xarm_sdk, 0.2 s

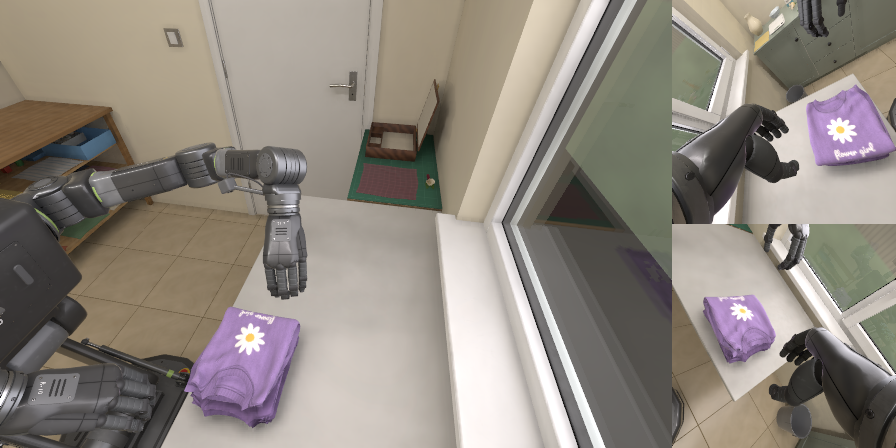R 426 -126 249, 1 2 -100, 87 49 1, 47, tips 15 16 124, 21 78 125, 4 78 125, -12 78 122, -28 80 109. L 598 130 264, 1 2 -100, -20 98 1, 47, tips 15 -15 124, 21 -78 126, 4 -78 126, -13 -78 122, -27 -80 109. Base. Camera 763 -232 749, -11 74 -66, 99 16 1
right.set_servo_cartesian([426.3, -126.4, 248.7, 179.3, -0.7, 119.2])
right.set_gripper_position(418)
right.move_thumb(14.9, 15.6, 124.4)
right.move_index(20.9, 77.8, 125.2)
right.move_middle(4.1, 77.7, 125.1)
right.move_ring(-12.4, 78.4, 121.6)
right.move_little(-27.7, 80.0, 109.5)
left.set_servo_cartesian([598.3, 130.4, 263.8, 179.2, 0.5, -168.3])
left.set_gripper_position(420)
left.move_thumb(15.0, -15.4, 124.1)
left.move_index(21.2, -77.8, 125.5)
left.move_middle(3.7, -77.8, 125.6)
left.move_ring(-12.6, -78.4, 121.5)
left.move_little(-27.3, -80.1, 109.2)
base.move(0.0, 0.0, 0.0)

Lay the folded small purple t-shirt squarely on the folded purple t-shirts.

right.set_servo_cartesian([426.0, -139.4, 254.7, 179.7, -0.4, 116.2])
right.set_gripper_position(420)
right.move_thumb(15.0, 15.4, 124.4)
right.move_index(20.9, 78.0, 125.1)
right.move_middle(4.1, 77.6, 125.1)
right.move_ring(-12.1, 77.7, 121.3)
right.move_little(-28.2, 79.8, 109.2)
left.set_servo_cartesian([601.1, 169.2, 266.6, 179.6, 0.2, -166.8])
left.set_gripper_position(417)
left.move_thumb(15.1, -15.6, 124.0)
left.move_index(21.3, -78.2, 125.5)
left.move_middle(4.0, -78.3, 125.5)
left.move_ring(-12.9, -77.6, 122.1)
left.move_little(-27.3, -80.1, 109.1)
base.move(0.0, 0.1, 0.0)
